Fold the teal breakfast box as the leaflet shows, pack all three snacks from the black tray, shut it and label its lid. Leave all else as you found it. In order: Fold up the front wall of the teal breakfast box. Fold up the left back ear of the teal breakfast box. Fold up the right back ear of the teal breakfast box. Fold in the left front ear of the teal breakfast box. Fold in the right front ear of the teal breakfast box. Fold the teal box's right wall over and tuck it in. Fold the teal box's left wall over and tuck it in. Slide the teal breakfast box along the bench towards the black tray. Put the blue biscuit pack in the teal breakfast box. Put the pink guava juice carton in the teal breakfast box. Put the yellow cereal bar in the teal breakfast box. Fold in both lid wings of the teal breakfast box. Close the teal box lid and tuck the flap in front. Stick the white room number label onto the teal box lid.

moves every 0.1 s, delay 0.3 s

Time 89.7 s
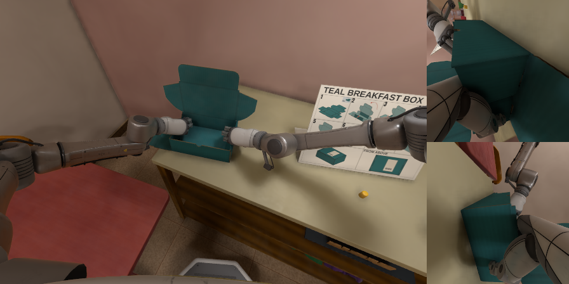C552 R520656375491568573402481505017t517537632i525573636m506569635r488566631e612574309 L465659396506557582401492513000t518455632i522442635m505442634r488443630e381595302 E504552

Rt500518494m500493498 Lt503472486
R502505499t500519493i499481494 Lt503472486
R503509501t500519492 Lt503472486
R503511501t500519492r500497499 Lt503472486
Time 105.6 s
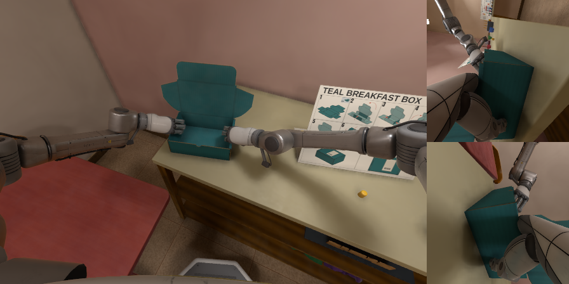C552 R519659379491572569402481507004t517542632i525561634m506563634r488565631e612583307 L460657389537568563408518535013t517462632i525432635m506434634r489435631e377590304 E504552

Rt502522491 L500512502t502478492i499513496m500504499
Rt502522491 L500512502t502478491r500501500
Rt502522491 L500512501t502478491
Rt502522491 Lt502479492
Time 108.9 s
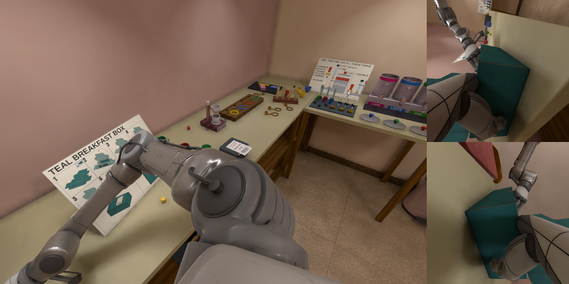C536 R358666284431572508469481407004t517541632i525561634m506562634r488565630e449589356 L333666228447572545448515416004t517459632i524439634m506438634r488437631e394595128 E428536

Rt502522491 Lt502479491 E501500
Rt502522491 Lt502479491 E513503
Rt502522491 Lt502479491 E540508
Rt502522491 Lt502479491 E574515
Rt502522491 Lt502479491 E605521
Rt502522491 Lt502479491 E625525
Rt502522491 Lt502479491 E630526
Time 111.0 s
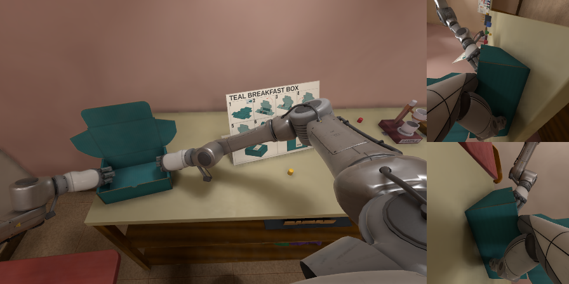C546 R452662372462572558409481463004t517541632i525561634m506562634r488565630e565585349 L393662356500572570402515485004t517459632i524439634m506438634r488437631e356591244 E478546

R507473494t502524490 L507471498t502477490
R518460487t502521491i498487495m500493497e513461507 L518459491t502477490
R529455482501500501500t501515494i499490496m500495498r500498500e523455504 L529456486501501500500t502477490
R537458480t501517494i499489496e531459498 L537458484t502477490
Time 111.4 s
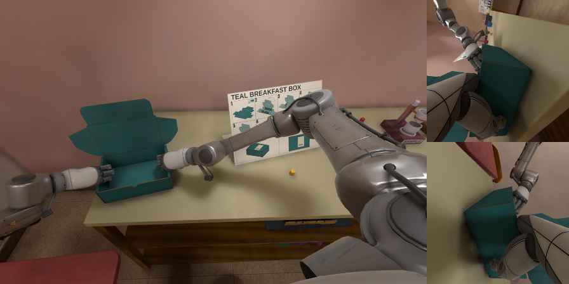C546 R454658369462572558409482464004t517542632i524562635m506563635r488565631e568580347 L395657354500573568402514485004t517458632i523438634m507437634r488436631e357587241 E478546

R541465480500501500500t502520492i498488495m500494497 L541465484t502477490
R542473480t502523490i498486494m499493497r500497499 L542474484500501499500t502477490
R539482481500501501500t502524489i498485494r500496499 L539481484500502499500t502477490
R524491488t503525488i498484493m499491496 L525490490t502477490
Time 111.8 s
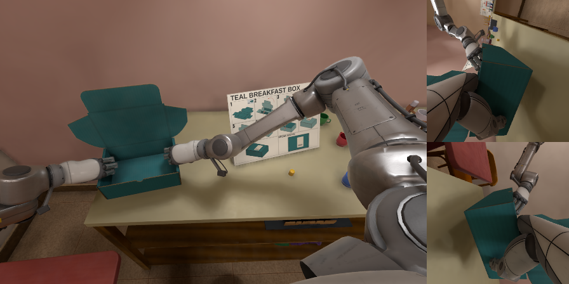C546 R467641363462571560408482464004t517542633i525562635m507563635r488565631e577561350 L407640349500572569402514486004t517458632i523438634m507437634r488436631e351575239 E478546

R508498495t503525488 L509497496t502477490
R500500499t503525489i497484494 Lt502477490
R498500499t503525489r500496499 Lt502477490
Rt503525489 Lt502477490
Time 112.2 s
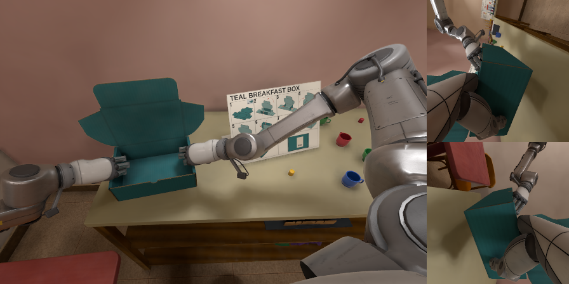C546 R480634357463571560408481466004t517542633i526562635m506563635r488564631e590552345 L420633344501572570402514488004t517458632i523438634m507437634r488436631e349568240 E478546

Rt503526488 Lt502477490
R502500497t503526488 L502499498t502477490i499513495
R502500497t503526488r500496498 L502499497t502477490
Rt503526488 Lt502477490
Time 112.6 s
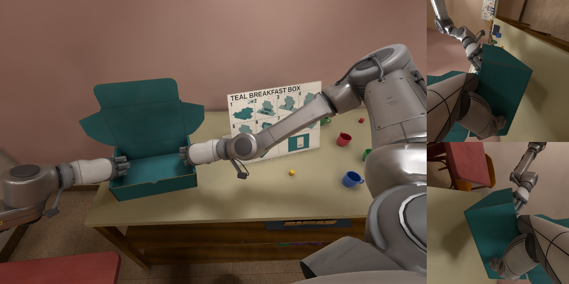C546 R480634357463571560408481466004t517542633i526561635m506562635r488564631e591552345 L420633343502572569402514488004t517458632i523438634m507437634r488436631e350568240 E478546

Rt503526488 Lt502477490
Rt503526488 Lt502477490
Rt503526488 Lt502477490
Rt503526488 Lt502477490
Rt503526488 Lt502477490 B499498500
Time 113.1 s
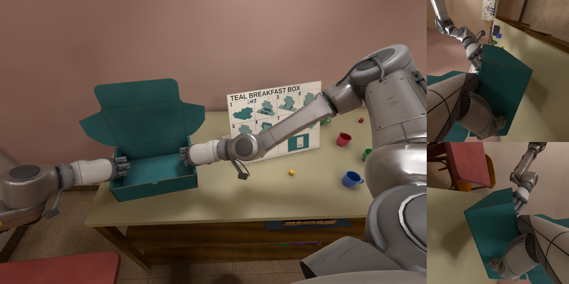C546 R480634357463571560408481466004t517542633i526561635m506562635r488564631e592552344 L421633343502572569402514488004t517458632i524438634m507437634r489436631e350568240 E478546

Rt503526488 Lt502477490 B498495500
Rt503526488 Lt502477490 B497491501
Rt503526488i497484493 Lt502477490 B495487501
Rt503526488 Lt502477490 B493484501
Rt503526488m500492497 Lt502477490 B492481501
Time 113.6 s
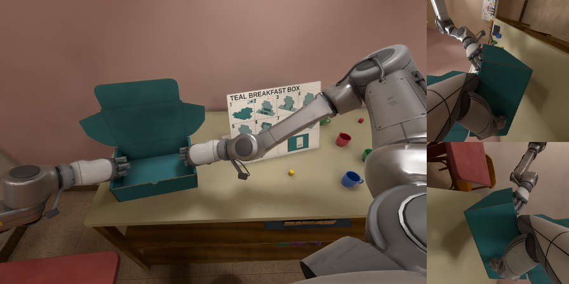C546 R480634357463571560408481466004t517542633i526561635m506562635r488564631e592552345 L421633343502572569402515488004t517458632i524438634m507437634r489436631e350568240 E478546

Rt502518493i497489495m500495498r501498499 Lt502477490 B491477501
Rt502517494 Lt502477490 B490474502
Rt502517494 Lt502477490 B488471502
Rt502518494i498489496 Lt502477490 B487468502
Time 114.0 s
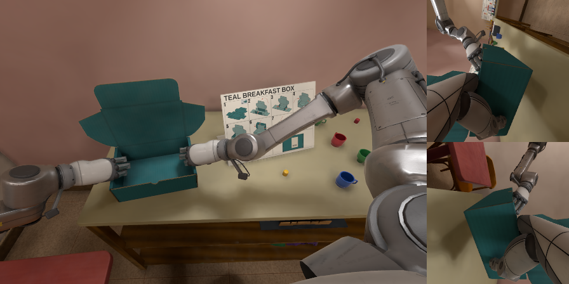C546 R480634357463571560408481466003t517542633i526561635m506562635r488564631e592552344 L421633343502572569402514488004t517458632i524438634m507437634r489436631e350568240 E478546

Rt502518493 Lt502477490 B486464502
Rt502518493 Lt502477490 B485461503
Rt502518493 Lt502477490 B483458503
Rt502518493 Lt502477490 B482456503
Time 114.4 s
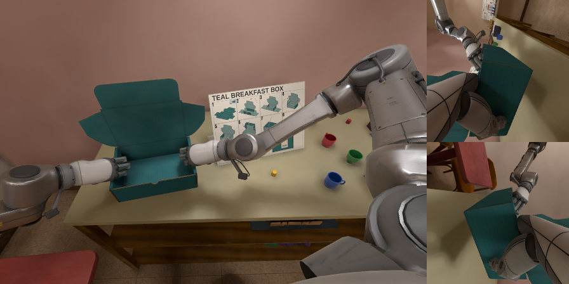C546 R480634357463571560408481466004t517542633i524562635m506563635r489564631e592552344 L421633343502572569402515488004t517458632i524438634m507437634r489436631e350568240 E478546

Rt502519492i498488495m500494497 Lt502477490 B481453503
Rt502518493 Lt502477490 B480450503
Rt502518493 Lt502477490 B479448503
Rt502520491i499487495m500493497 Lt502477490 B478446503
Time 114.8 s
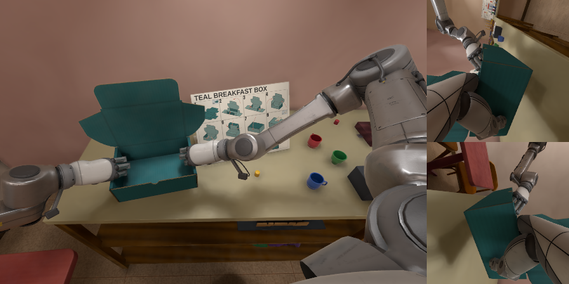C546 R480634357463571560408481466004t517542633i524562635m506563635r489564631e592552344 L421633343502572569402514488004t517458632i524438634m507437634r489436631e350568240 E478546

Rt503523490i499485494m500492497 Lt502477490 B477443504
Rt503526488i498484493m500492496r500496499 Lt502477490 B477441504
Rt502518492i498489495m500494497r499497499 Lt502477489m499506497 B476439504
Rt502517493i497489496 Lt502477489 B475438504
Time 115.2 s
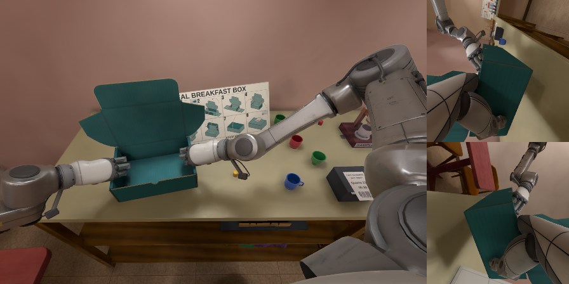C546 R480634357463571560408481466004t517542633i524562635m506563635r489564631e592552344 L421633343502572569402514488004t517458632i524438634m507437634r489436631e350568240 E478546

Rt502517493i498489496 Lt502477490 B474436504
Rt502518493 Lt502477490 B474434504
Rt502519492i498488495 Lt502477490 B474433504
Rt503522491i498486495m499493497 Lt502477490 B473432504
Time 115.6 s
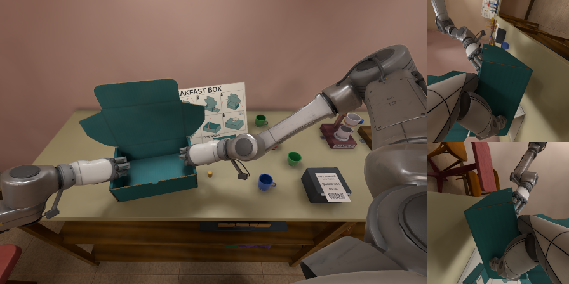C546 R480634357463571560408481466004t517542633i525562635m507563635r488564631e592552344 L421633343502572569402514488004t517458632i524438634m506437634r489436631e350568240 E478546

Rt502518493i498489496m499494498 Lt502477490 B472431504
Rt503521491i498487495m499493497 Lt502477490 B472430505
Rt503524490i498486494 Lt502477490 B472430505
Rt503526488i498484493m500492496r501496499 Lt502477490 B472430505
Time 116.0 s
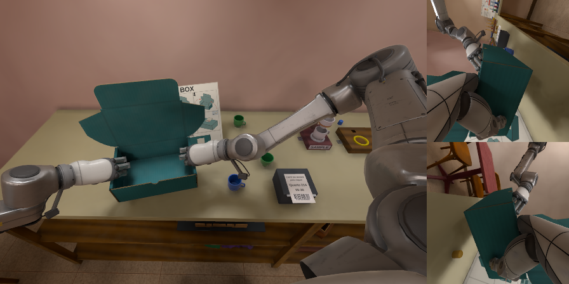C546 R480634357463571560408481466004t517542633i524562635m507563635r488564631e592552344 L421633343502572569402514488004t517458632i524438634m506437634r489436631e350568240 E478546

Rt503526488 Lt502477490 B472429504
Rt503526488 Lt502477490 B472429504
Rt503523490i498486494 Lt502477490 B472429504
Rt503526488i498485493 Lt502477490 B472430505
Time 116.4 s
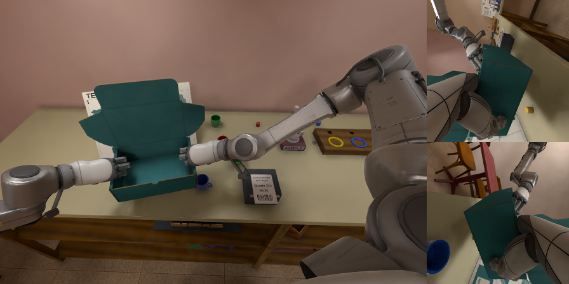C546 R480634357463571560408481466004t517542633i524562635m506563635r488564631e592552345 L420633343502572569402514488004t517458632i524438634m506437634r489436631e350568240 E478546

Rt503526488 Lt502477490 B472430505
Rt502518493i498489496m499494498 Lt502477490 B472431505
Rt502518493i498490496r500497499 Lt502477490 B473432504
Rt502518493 Lt502477490 B473433504
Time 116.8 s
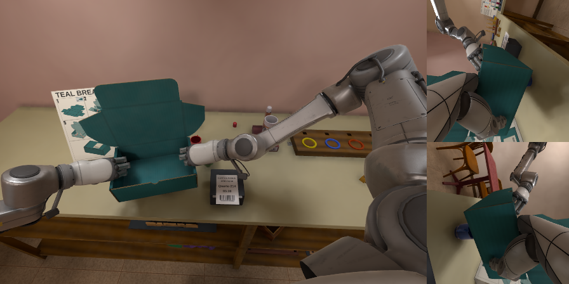C546 R480634357463571560408481466004t517542633i525561635m507562635r489564631e591552344 L420633343502572569402514488004t517458632i524438634m506437634r489436631e350568240 E478546

Rt503521491i498487495m500493496 Lt502477490 B474433504
Rt503524489i498486494r500496499 Lt502477490 B474435504
Rt504526488i498484494m500492496r500496498 Lt502477490 B475437504
Rt504526488 Lt502477490 B475438504
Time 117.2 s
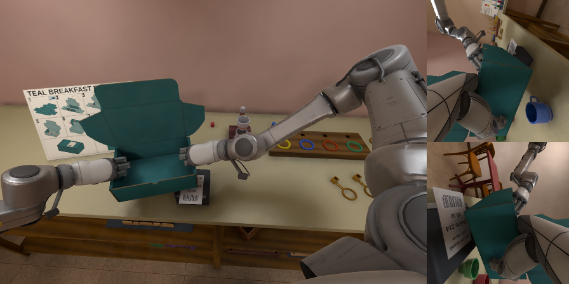C546 R480634357463571560408481465004t517542633i524562635m506563636r489564631e592552345 L420633343502572569402514488004t517458632i524438634m506437634r489436631e350568240 E478546

Rt504526488 Lt502477490 B476440504
Rt504526488 Lt502477490 B477442504
Rt503518493i498489496m500494498r500498499 Lt502477490 B478445504
Rt502518493i498490496 Lt502477490 B479447503
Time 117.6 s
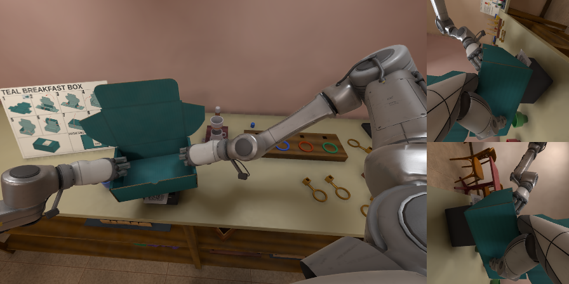C546 R480634357463571560408481466004t517542633i525561635m506563635r489564631e592552345 L420633343502572569402514488004t517458632i524438634m506437634r489436631e350568240 E478546

Rt503518493 Lt502477490 B480449503
Rt503518493 Lt502477490 B480451503
Lt502477490 B481454503
Lt502477490 B483457503
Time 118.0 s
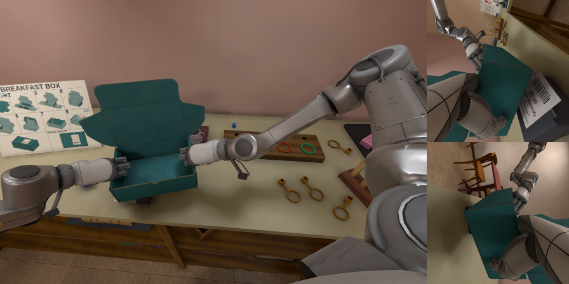C546 R480634357463571560408481466004t517542633i525562635m506563635r489564631e591552345 L420633343502572569402514488004t517458632i524438634m506437634r489436631e350568240 E478546

Lt502477490 B484460503
L499500499500499499500t502477490 B485463502
Lt502477490 B487466502
Lt502477490 B488469502
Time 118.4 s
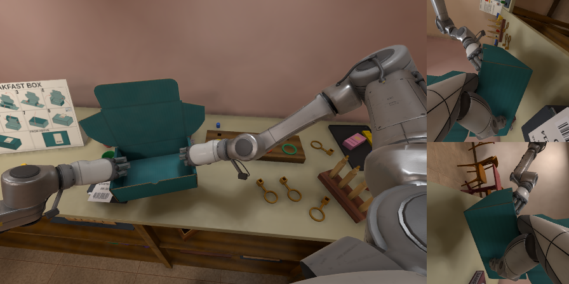C546 R480634357463571560408481466004t517542633i525562635m506563635r489564631e591552345 L420633343502572569402514488004t517458632i524438634m506437634r489436631e349569240 E478546

Lt502477490 B489472502
Lt502477490 B490476502
Lt502477490 B491479501
L499499499t502477490 B493482501
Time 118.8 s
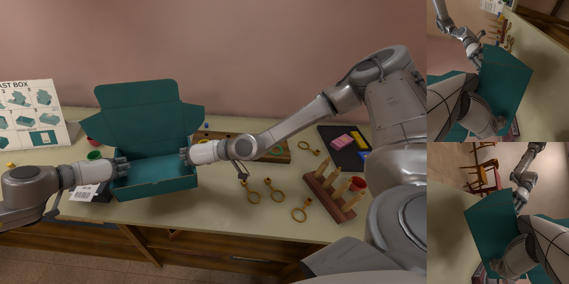C546 R480634357463571560408481466004t517542633i525562635m506563636r489564631e593552345 L420633343502572569402515487004t517458632i524438634m506437634r489436631e351569240 E478546

Lt502477490 B495486501
Lt502477490 B496490501
Lt502477490 B497493500
Lt502477490 B498496500
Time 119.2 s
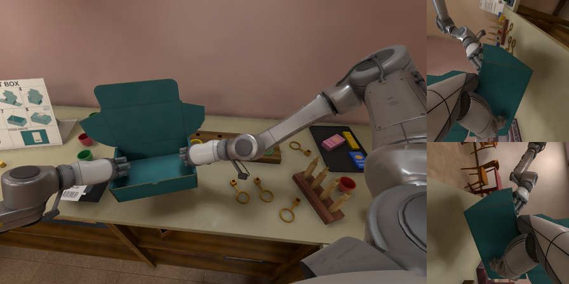C546 R480634357463571560408481466004t517542633i525562635m506563636r489564631e591552345 L420633343502572569402515487004t517458632i524438634m506437634r489436631e349569240 E478546

Lt502477490
Lt502477490
Lt502477490
Lt502477490
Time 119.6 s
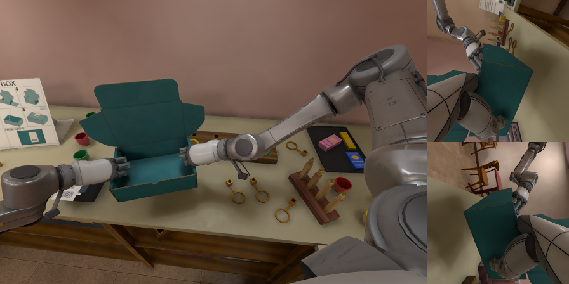C546 R480634357463571560408481466004t517542633i525562635m506563636r489564631e591552344 L420633343502572569402515487004t517458632i524438634m506437634r489436631e350569240 E478546

Lt502477490
Lt502477490
Lt502477490
Lt502477490
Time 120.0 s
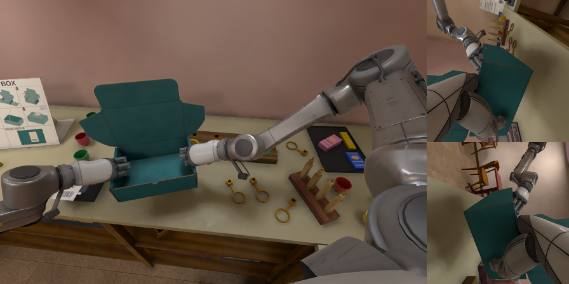C546 R480634357463571560408481466004t517542633i525562635m506563636r489564631e592552344 L421633343502572569402515487004t517458632i524438634m506437634r489436631e350569240 E478546

Lt502477490
Lt502477490
R501509500 L501509500t502477490
R503525501 L503525501t502477490
R504536502e498533498 L504536503t502477490
R504539503e496533498 L504539503t502477490
R504539502m500494497r499498500e496532497 L504538502t502477490
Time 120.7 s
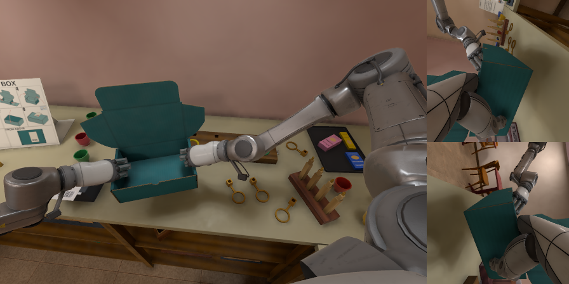C546 R480636357463571560408481466004t517542633i525562635m506563636r489564631e592554345 L421635343502572569402515487004t517458632i524438634m506437634r489436631e350570240 E478546

R504538501t504521491i498488495m499493496 L504538502t502477490
R503530500t505524489i498487494m499492495r500497499 L503530501t502477490
R502519499t504521491i498488495m499493496 L502519500t502477490
R501509499t505524490i498487495m500492497r500496499 L501509499t502477490
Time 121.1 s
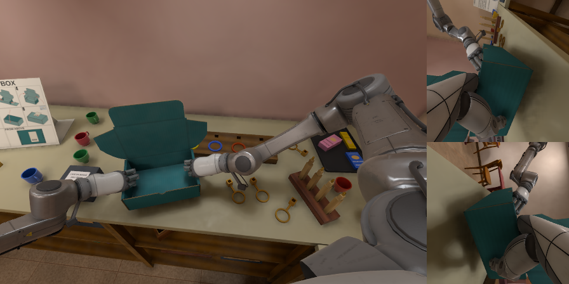C546 R482655359463571560408481466004t517542633i525562635m507563635r488565631e591567343 L422654345502572569402515488004t517458632i524438634m506437634r489436632e355585240 E478546

R500505498t504520492i498489496m500493497r500497499 L500505499t502478491m500505498
R500502499502498500500t502510496i499495498m500497498r500498499 L500501501502503499500t501489496i499506498m500503499r500502499
R499498501505496501500t500500499i500501500m500500499r501500500 L500497503505507498500t500501500i500500501m500499500r500499500
R499496502505496502500t500499500m500501500r500501500 L500496504505507498500i500499500
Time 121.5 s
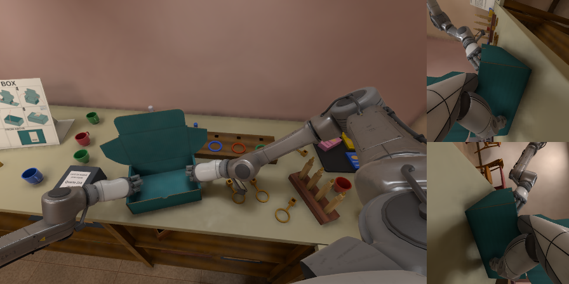C546 R482662359463572559408481466004t517542633i525562635m506563635r488565632e590575342 L423662345502572569402515487004t517458632i524438634m506437634r489436631e358594240 E478546

R499496501i500501500 L500497502504504498500r500498500
Rt500501500i500501500m500502500r500502500 L500498500502502499500t500499499i500499499m500498500
R500498497502499501500t500501500i500502500m500502500r500502500 Lt500500499i500498500m500498500r500498500
R500497497t500497499i500506500m500506500r500506500 L500498498t499504499i500494500m500494500r500494500
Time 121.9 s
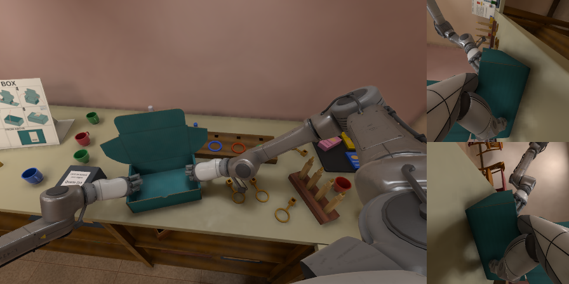C546 R482661360461570560409482462008t517539633i525563635m506563635r489565631e590574343 L423661347509569572402518495008t517461633i524437635m506436634r488435631e359596240 E478546

R500497497t498491500i500511500m500509501r500508500 L500497498t498511501i500488501m500490501r500490500
R500493496503499501500t498485500i500515500m500511500r500510500 L501493497503501500500t498514501i500485500m500489501r500490500
R500488495505499501500t498489501i500509500m500507500 L502488496505500501500t498510501i501491500m500493501
R501480493508500502500t499495501i500503500e505494499 L502481493508500502500t499504501i501498501
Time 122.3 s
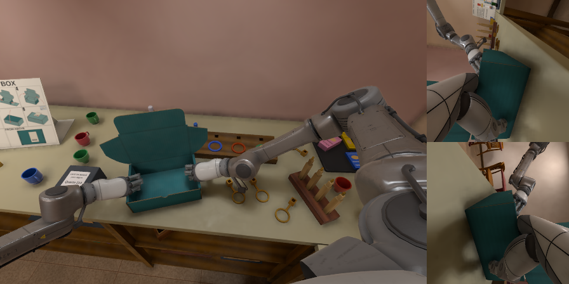C546 R482660360460569561409482462014t516537633i525567635m506568635r489569631e590574342 L423660346510569572402518496015t516464632i524433635m506432634r488431631e359596239 E478546

R502474490512500503500r500501500e508493498 L503474490512500503500i500502501
R502471488513500503500i500498500e507493498 L503470489513500502500i500502500
R503471487511500503500i500499500e507492498 L503471488511500502500
R512469491505508501500t499496500i500503500m500504500r500503500e511489496 L491472483501491495500
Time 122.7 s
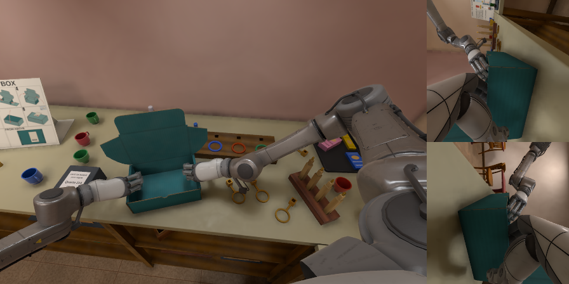C546 R482655358459564565410483460036t514524634i525578635m506576635r489577632e592573341 L423656345509564576401517497037t514476634i525422635m506423635r488423631e358597235 E478546

R528470498497521498500t499493499i500507500m500508500r500507500e515484494 L473472475487477484500
R540471503493530497500t498490499i500510500m500510500r500510500e518481493 L461472469479469476500
R544473505491533497500t498490500i500510500m500510500r500510500e515483493 L457473467477466474500
R546477508491534498500e514486493 L455476467477464475500
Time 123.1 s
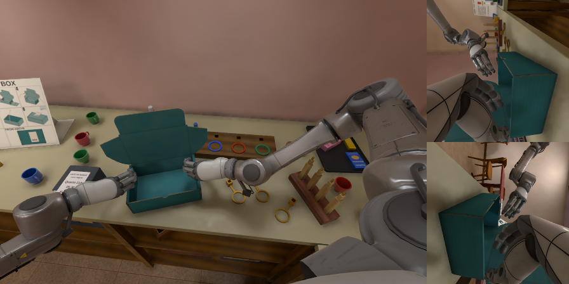C546 R486641355464554576407486466039t514523634i525578635m506578635r489579632e597568340 L421641338502557582403520489035t514475634i525424635m506423635r488423631e356597224 E478546

R547481512491534499500e514486493 L454481467477463476500
R548485516491533501500e511487492 L459486470478463477500
R548489520491533502500e512485492 L465490474480462477500e495468481
R548492522492534503500e511486492 L471492479481462478500e497476491
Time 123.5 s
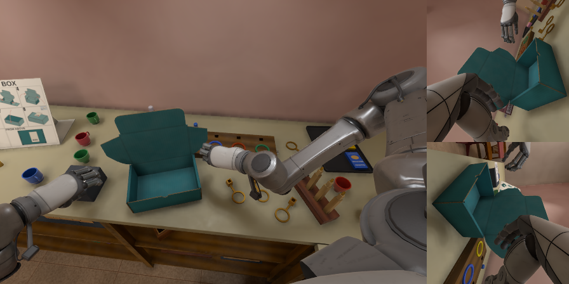C546 R504631358499564577401488508059t512513634i525589635m506589635r488589632e604560337 L404632326493580560429538441035t514475634i525424635m506423635r488423631e349582207 E478546

R548493524492534504500e511486492 L476494484482464480500e497480498
R549495525493534506500e511485490 L485497489487474486500
R549495525494533507500e511485489 L494498494494487494500
R550495525494533507500e511483489
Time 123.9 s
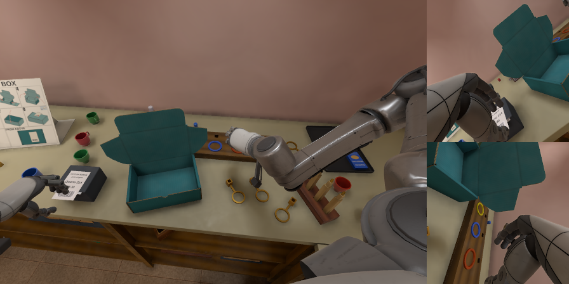C546 R529627366534575556421491561062t512512634i525590635m506590635r488590632e610553333 L387628312502597526493526404035t514475634i525424635m506423635r488423631e347568197 E478546

R551495525495534508500 L500499499
R551495525497534509500
R551495524498533509500
R553498520499533509500
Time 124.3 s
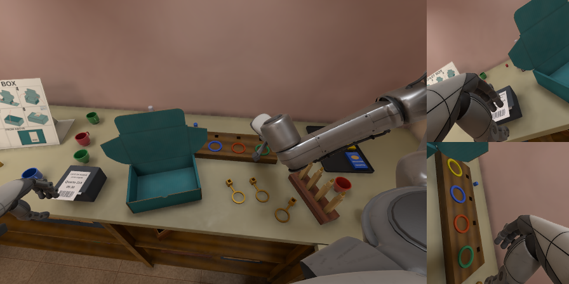C546 R551626375547584527460493591062t512512634i525590635m506590635r488590632e616546328 L384628310506598518512518402035t514475634i525424635m506423635r488423631e347565197 E478546

R555500516500533510500e509489488
R556503510501533510500e510490487
R556506504503533509500e510493487
R556510498504533509500
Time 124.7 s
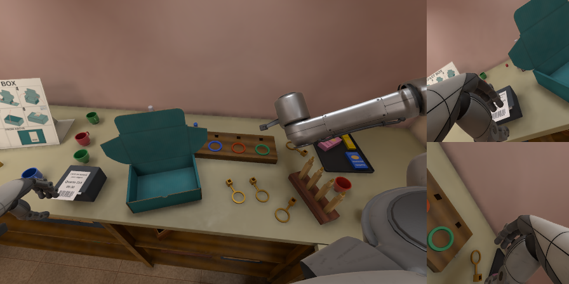C546 R573625383542591501509495599062t512512634i525590635m506590635r488590632e621541322 L384628310506598518512518402035t514475634i525424635m506423635r488423631e347565197 E478546

R555512494505533509500
R555512491505533508500
R554512490506532507500
R553512490507532506500
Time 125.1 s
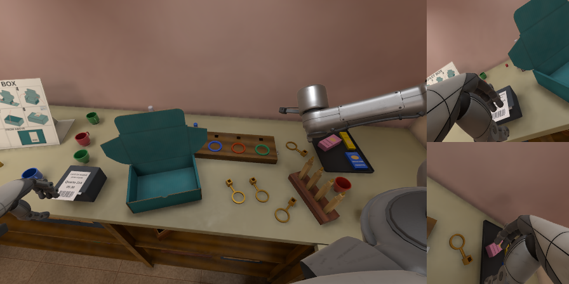C546 R596630384524596487556497583062t512512634i525590635m506590635r488590632e626537315 L384628310506598518512518402035t514475634i525424635m506423635r488423631e347565197 E478546

R553513490508532505500
R553513489509532504500
R553513488509532503500
R553512489507526502500
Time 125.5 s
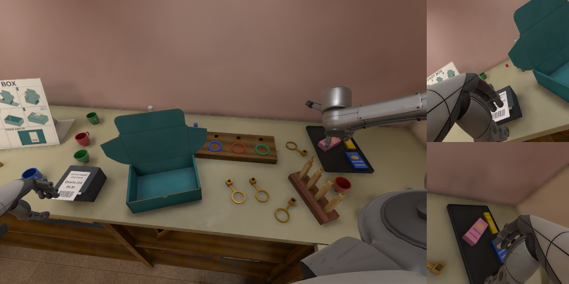C546 R619636380507599489589499546062t512512634i525590635m506590635r488590632e630536309 L384628310506598518512518402035t514475634i525424635m506423635r488423631e346565197 E478546

R552513489504516501500
R537509492502507500500
R516503496501502499500
hold
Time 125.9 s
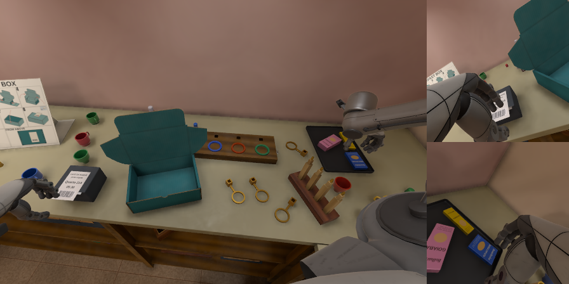C546 R642642376499600499600501506062t512512634i525590635m506590635r488590632e632536306 L384628310506598518512518402035t514475634i525424635m506423635r488423631e346565197 E478546

hold
hold
hold
hold
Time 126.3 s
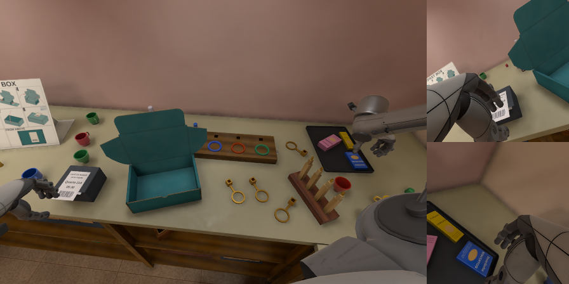C546 R649644375500600500600500502062t512512634i525590635m506590635r488590632e632537305 L384628310506598518512518402035t514475634i525424635m506423635r488423631e346565197 E478546

R499498500 L498499499
hold
hold
hold
R506512506t500499500i500501500m500501500r500501500e495508510
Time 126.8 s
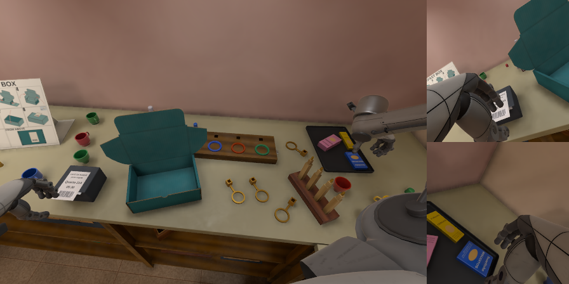C546 R649644375500600500600500502062t512512634i525590635m506590635r488590632e632537305 L384628310506598518512518402035t514475634i525424635m506423635r488423631e346565197 E478546

R512526512501501500500e491518519
R511534511
R507536506
R503529501
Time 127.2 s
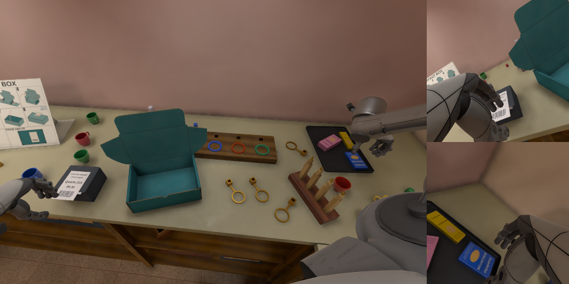C546 R651647377500600500600500502062t512511634i525590635m506590635r488591632e632538307 L384627310506598519512518402035t514475634i525424635m506423635r488423631e346565198 E478546

R500519498
R497509498
R495502499
R495499499
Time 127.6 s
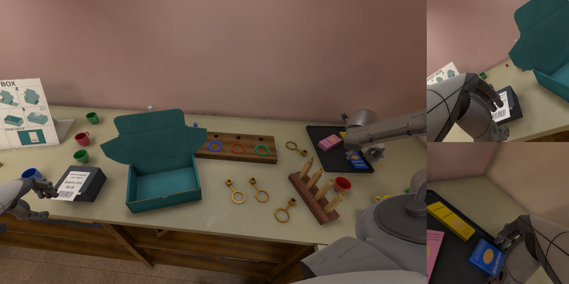C546 R653661379500600500600500501063t512511634i525591635m506591635r488591632e628548313 L384628310506598518512518402035t514475634i525424635m506423635r488423631e346565197 E478546

R496499499t500501500i500498500m500498500r500498500
R499501499i500499500m501500500r500497500
R503504499t500505499i500497500m500499500r500494500
R504504498t500501500m500499500r500499500
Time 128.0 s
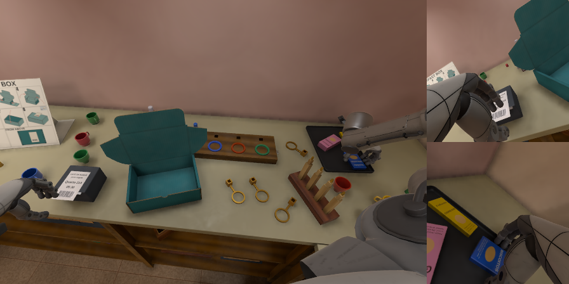C546 R652663380500600501600500501063t512511634i525591635m506591635r488591632e628550314 L384628310506598518512518402035t514475634i525424635m506423635r488423631e346565197 E478546

R502502499t500503500i500495500m500495500r500497500
R501500499t501504500i500495500r500495500
Ri500495500m500495500
Rt501504500i500495500m500495500r500495500
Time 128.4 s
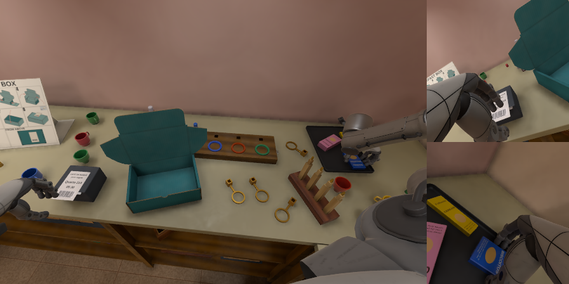C546 R652665379500600501600500501059t513514634i525588635m506589635r489587632e628551315 L384628310506598518512518402035t514475634i525424635m506423635r488423631e346565197 E478546

Rt500499500i500501500m500495500r500500499
Ri500501500m500495500
Rt500503500i500499500m500501500r500499500
Rt501511499i500494500m500499500r500499500
